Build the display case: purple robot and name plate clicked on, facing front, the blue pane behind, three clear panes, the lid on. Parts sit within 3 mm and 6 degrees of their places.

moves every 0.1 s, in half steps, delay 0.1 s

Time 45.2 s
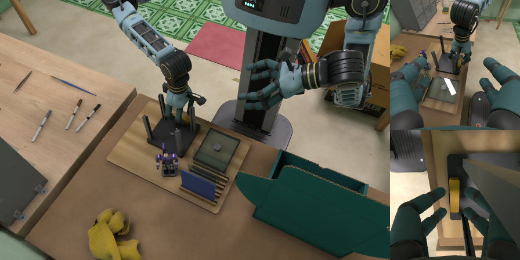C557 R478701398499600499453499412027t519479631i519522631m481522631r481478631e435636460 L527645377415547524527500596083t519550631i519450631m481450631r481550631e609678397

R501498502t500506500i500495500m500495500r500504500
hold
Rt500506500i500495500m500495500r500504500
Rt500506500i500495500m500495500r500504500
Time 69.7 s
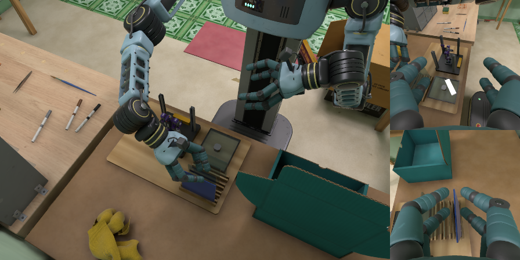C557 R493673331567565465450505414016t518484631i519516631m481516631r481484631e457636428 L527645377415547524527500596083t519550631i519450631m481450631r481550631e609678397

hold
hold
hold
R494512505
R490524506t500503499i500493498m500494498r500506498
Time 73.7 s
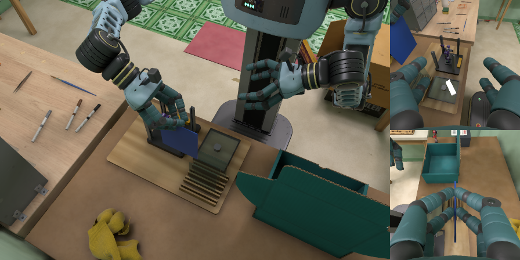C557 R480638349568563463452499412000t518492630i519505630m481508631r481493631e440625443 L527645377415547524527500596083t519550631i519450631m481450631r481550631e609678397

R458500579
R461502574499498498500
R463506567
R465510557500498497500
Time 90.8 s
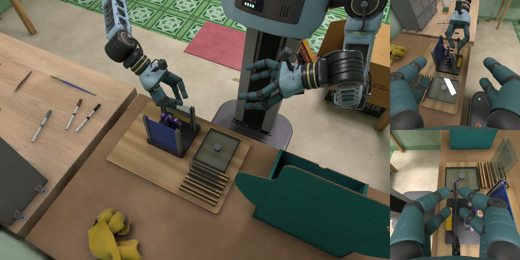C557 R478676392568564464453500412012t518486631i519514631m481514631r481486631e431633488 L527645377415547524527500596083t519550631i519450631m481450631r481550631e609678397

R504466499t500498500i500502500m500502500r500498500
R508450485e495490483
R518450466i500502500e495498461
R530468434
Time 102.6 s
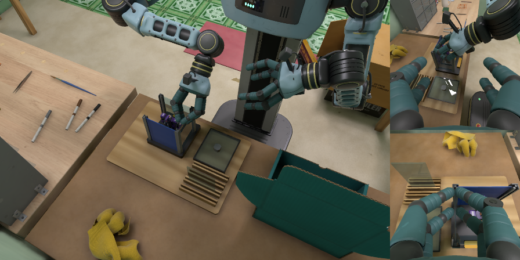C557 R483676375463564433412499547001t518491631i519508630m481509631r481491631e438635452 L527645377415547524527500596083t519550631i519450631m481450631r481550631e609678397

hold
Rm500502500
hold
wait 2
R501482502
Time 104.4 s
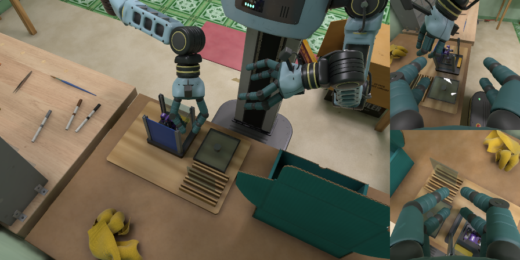C557 R487666361501580441400497495015t518484631i519516631m481516631r481484631e436625451 L527645377415547524527500596083t519550631i519450631m481450631r481550631e609678397

R514504461507452496500
R514506461505452496500e511496477
R514508461502452496500
R512508463499454496500
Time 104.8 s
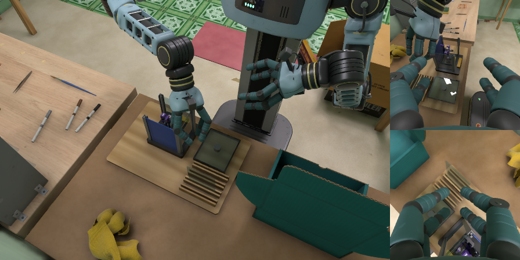C557 R490667354519583447406500467015t518484631i519516631m481516631r481484631e437624448 L527645377415547524527500596083t519550631i519450631m481450631r481550631e609678397

R512510463498454494500
R514512461495452494500
R514512461493452492500
R514514461492454494500
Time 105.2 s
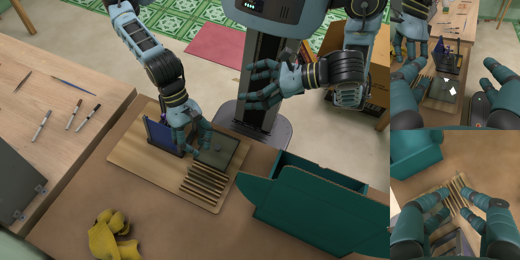C557 R493669347536581454419502441015t518484631i519516631m481516631r481484631e440626443 L527645377415547524527500596083t519550631i519450631m481450631r481550631e609679397

R512514463491454492500
R515514463489454494500
R514514464488456492500
R513512470489462494500
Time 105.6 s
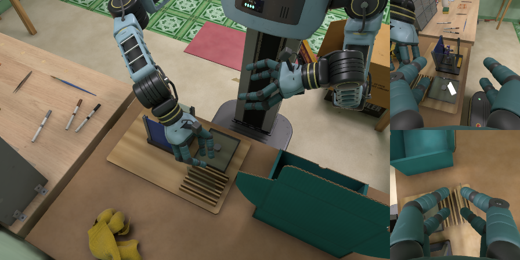C557 R495672340551577463439502421015t518484631i519516631m481516631r481484631e446630436 L527645377415547524527500596083t519550631i519450631m481450631r481550631e609679397

R509510476492470494500
R507506486495482497500
R503502495497492500500
hold
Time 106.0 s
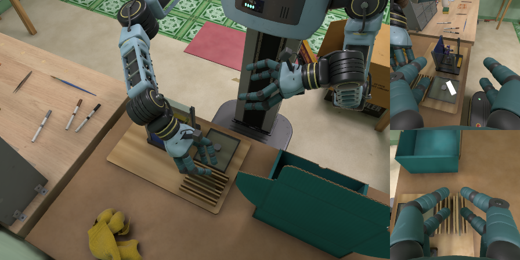C557 R497674336560574469453501412015t518484631i519516631m481516631r481484631e453633430 L527645377415547524527500596083t519550631i519450631m481450631r481550631e609679397

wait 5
R500500503
hold
hold
R500510503t500503499i500496499m500496499r500503499
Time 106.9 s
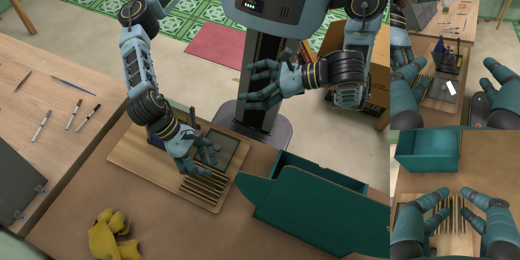C557 R497674336559574469453500412015t518484631i519516631m481516631r481484631e454633430 L527645377415547524527500596083t519550631i519450631m481450631r481550631e609679397

R500522503t500507497i500489496m500490496r500509497
R501532502t500503499i500495499m500496499r500504499
R501532502t500499501i500502501m500501501r500499501
R501524502i500505502
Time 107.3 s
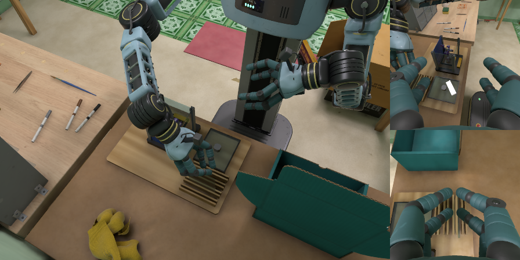C557 R497678336559574469453500412004t518489630i519509629m481510629r481489629e454634430 L527645377415547524527500596083t519550631i519450631m481450631r481550631e609679397

hold
hold
Rt500505500i500495500m500496500r500504500
Ri500495500
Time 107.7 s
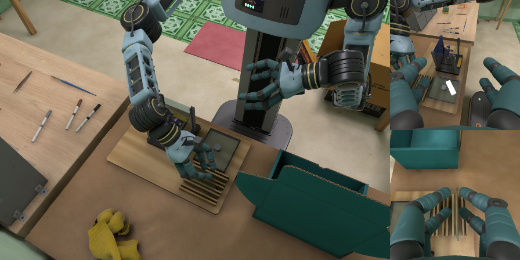C557 R497680336559574469453500412011t518486631i519514631m481513631r481486631e455635429 L527645377415547524527500596083t519550631i519450631m481450631r481550631e609679397

Rt500505500i500495500m500495500
Rt500505500i500495500m500495500r500504500
Rt500505500i500495500m500495500r500504500
Rm500495500r500504500
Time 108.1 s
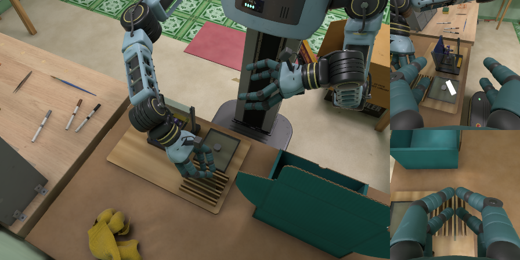C557 R497680336559574469453500412000t518493631i519508631m481508631r481491631e455635430 L527645377415547524527500596083t519550631i519450631m481450631r481550631e609679397

Rt500502498i500497498m500497498r500503498
Rt500503498i500495497m500496497r500504498
Rm500496497
hold
hold
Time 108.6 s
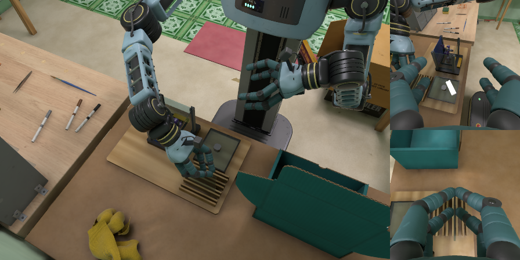C557 R497680336559574469453500412000t518494631i519507631m481507631r481491631e455635430 L527645377415547524527500596083t519550631i519450631m481450631r481550631e609679397

R501484504
R500466503
R501436502
R501412502
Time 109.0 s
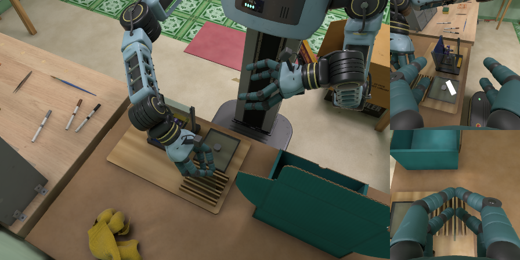C557 R497678336559574469453500412000t518494631i519507631m481507631r481491631e454635430 L527645377415547524527500596083t519550631i519450631m481450631r481550631e609679397

R503388503
R497378505
R483376514500502500500
R466382527500506500500t500502498i500496498
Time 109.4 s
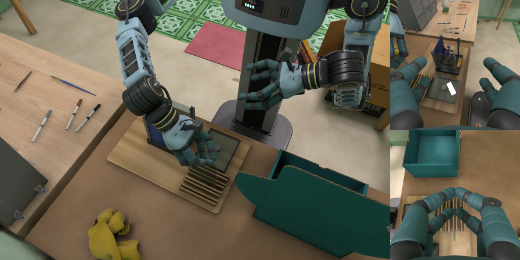C557 R497661336559574468453500412000t518494631i519507631m481507631r481491631e452627429 L527645377415547524527500596083t519550631i519450631m481450631r481550631e609679397

R453400541500510500500t500502498
R443420550500514500500t500502499i500497498
R438448557500516500500
R434468561500518500500
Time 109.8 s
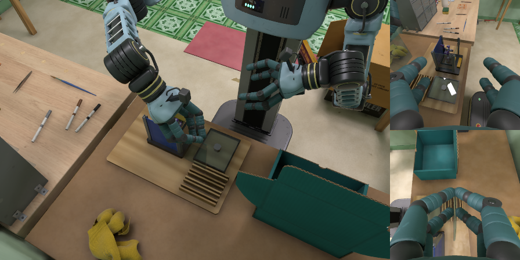C557 R490643342557574465448500415000t518494630i519507630m481507630r481491631e446620434 L527645377415547524527500596083t519550631i519450631m481450631r481550631e609679397

R433488566502522499500
R434496571502526499500e449498590
R439500572502530499500
R441500573500534500500
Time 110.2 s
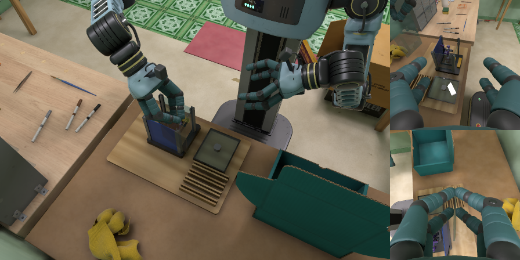C557 R478639352552574458437500422000t518494630i519507630m481507630r481491631e437619448 L527645377415547524527500596083t519550631i519450631m481450631r481550631e609679397

R447500573500538500500
R450500573500542500500
R457500572502546499500
R464500569502550499500
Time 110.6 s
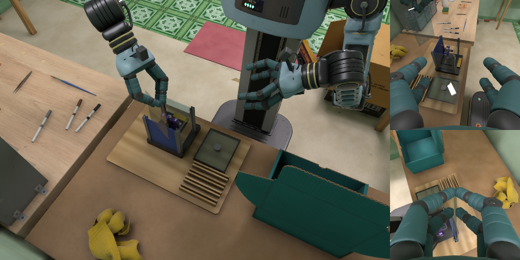C557 R468639364541574447421499438000t518494630i519507630m481507630r481491631e430619466 L527645377415547524527500596083t519550631i519450631m481450631r481550631e609679397

R470500563502554499500
R476500561500556500500
R482500556500560500500
R487498549500562500500
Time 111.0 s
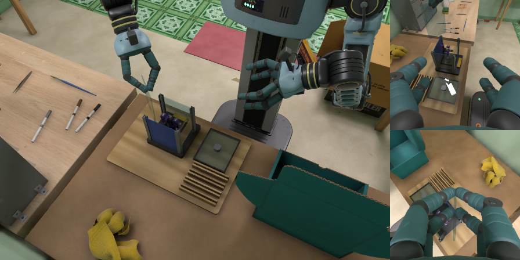C557 R461639376523574436406500466000t518494630i519507630m481507630r481491631e429617482 L527645378415547524527500596083t519550631i519450631m481450631r481550631e609678397

R492500542503564500500
R495504537503566500500
R498508531502566499500
R500512527500564500500
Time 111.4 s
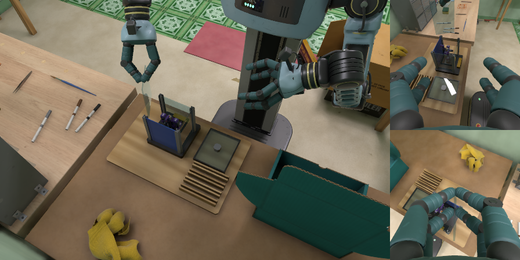C557 R458639383497574433400500504000t518494630i519507630m481507630r481491631e429616488 L527645378415547524527500596083t519550631i519450631m481450631r481550631e609678397

R500514521500562500500
R502514514500556500500
R502508509500538500500
hold
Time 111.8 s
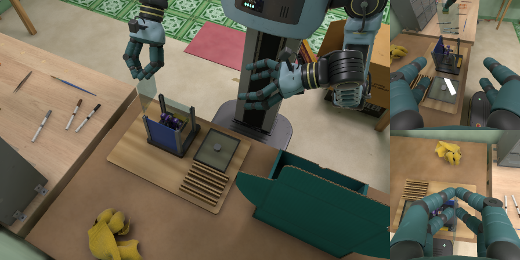C557 R457642387473574438408500540000t518494630i519507630m481507630r481491631e429616482 L527645377415547524527500596083t519550631i519450631m481450631r481550631e608678397

hold
hold
hold
hold
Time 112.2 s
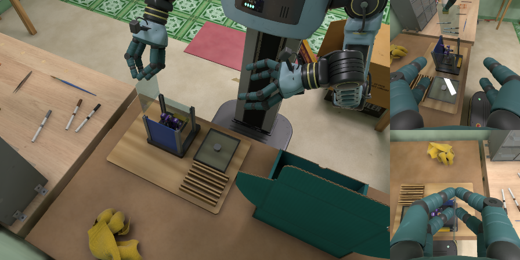C557 R457642388468574441412500547000t518494630i519507630m481507630r481491631e429617480 L527645377415547524527500596083t519550631i519450631m481450631r481550631e609678397

hold
R504500502
hold
R504500502
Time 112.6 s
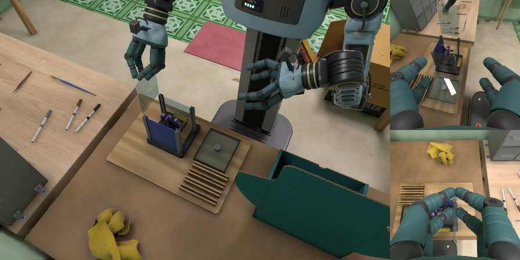C557 R457642388468574441412500547000t518494630i519507630m481507630r481491631e429617479 L527645377415547524527500596083t519550631i519450631m481450631r481550631e609678397

hold
hold
hold
R503502500
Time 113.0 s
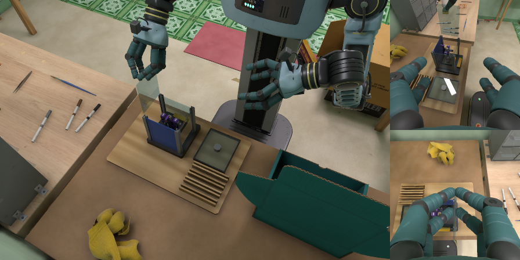C557 R457642388468574441412500547000t518494630i519507630m481507630r481491631e429617479 L527645377415547524527500596083t519550631i519450631m481450631r481550631e609678397

R504504499500498500500
R504510499e498496501
R504512499
R504514502500498500500
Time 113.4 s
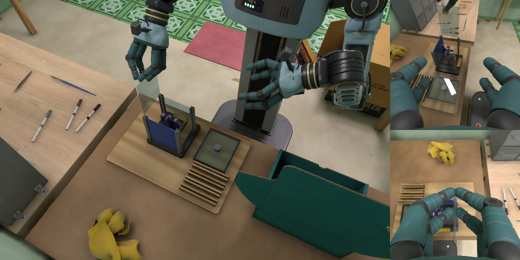C557 R458643387469574441412500547000t518494630i519507630m481507630r481491631e429617479 L527645377415547524527500596083t519550631i519450631m481450631r481550631e609678397

R503510503
R501508502
hold
hold
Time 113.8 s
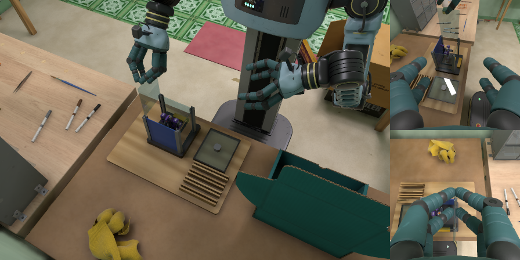C557 R458646387469574440411500546000t518494630i519507630m481507630r481491631e429617480 L527645377415547524527500596083t519550631i519450631m481450631r481550631e609678397

hold
R503498503
R503500503
R503512503
R501528502
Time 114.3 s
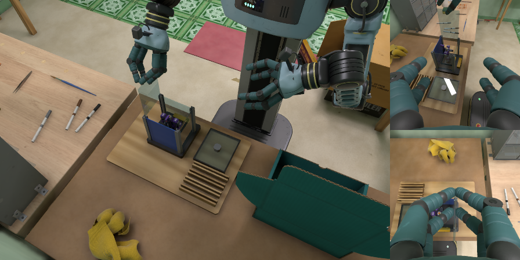C557 R458646387470574440411500546000t518494630i519507630m481507630r481491631e429617480 L527645377415547524527500596083t519550631i519450631m481450631r481550631e609678397

R501556502
R500580503
R501600504
R501604504
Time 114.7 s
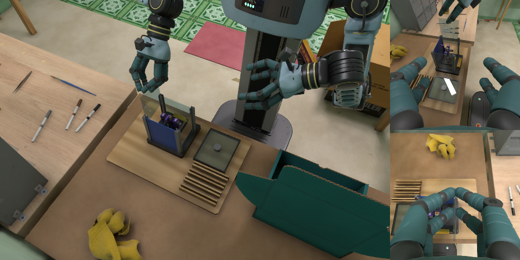C557 R458657387469574441411500546000t518494630i519507630m481507630r481491631e429620481 L527645377415547524527500596083t519550631i519450631m481450631r481550631e609678397

R501596504
R501580504
R503556503
R503536503
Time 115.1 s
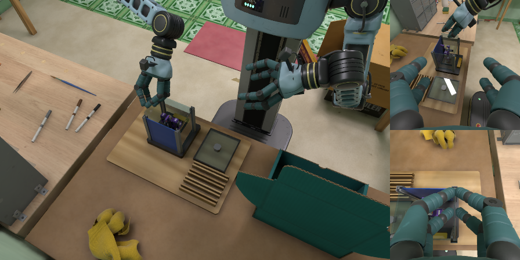C557 R458673388469574441411500546000t518494630i519507630m481507630r481491631e429625482 L527645377415547524527500596083t519550631i519450631m481450631r481550631e609678397

R503518503
hold
hold
hold
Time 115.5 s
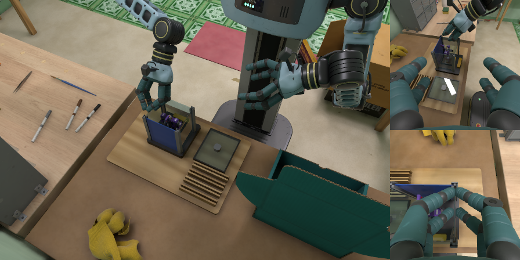C557 R458676388469574440411500546000t518494630i519507630m481507630r481491631e430627482 L527645377415547524527500596083t519550631i519450631m481450631r481550631e609678397

hold
Rt500499500i500499500m500498499r500502499
Rt500495500i500504500m500503500r500498500
R501500502t500492501i500507501m500506501r500495501
Rm500506500r500495500
hold
Rt500499500m500502500
